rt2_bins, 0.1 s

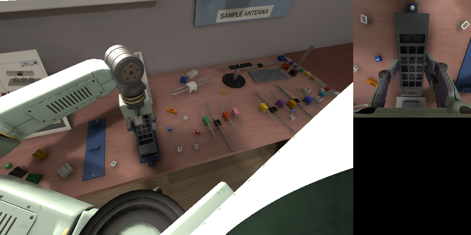R 533 -127 63, 0 0 -100, 33 94 0, 56. Base. Camera 218 -44 495, 51 -37 -78, -58 -81 0

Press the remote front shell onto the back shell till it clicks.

0 128 128 127 128 128 128 154 128 128 128
